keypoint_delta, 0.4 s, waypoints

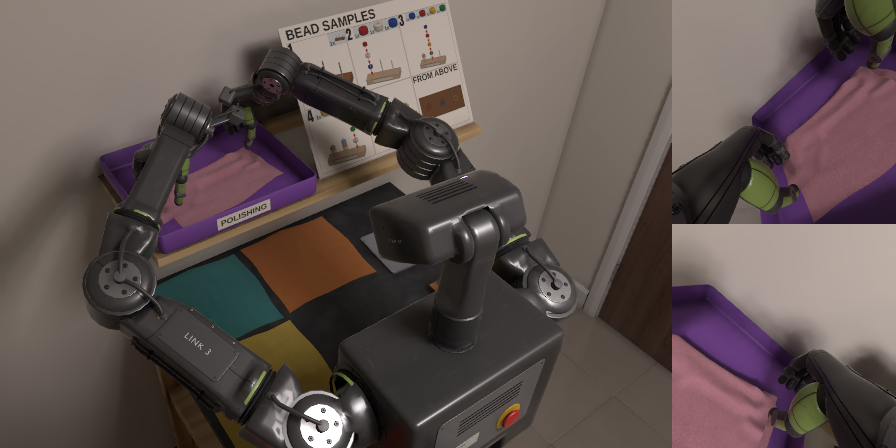R -182 714 1115, -6 100 6, -66 -9 74, 35, tips 15 22 125, 21 72 126, 4 72 125, -12 72 122, -27 74 109. L -289 727 938, -6 99 -10, 63 -4 -77, 36, tips 14 -21 125, 21 -73 126, 4 -73 125, -12 -73 122, -28 -75 110. Base. Camera 1119, 1 65 76, 100 -2 0

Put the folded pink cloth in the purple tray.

R500501500503500498497499504t500499500i500500499m500501500r500500500l500500500 L506499499509501492471497490t501506500i500494500m500494500r500494500l500494500 B500500500
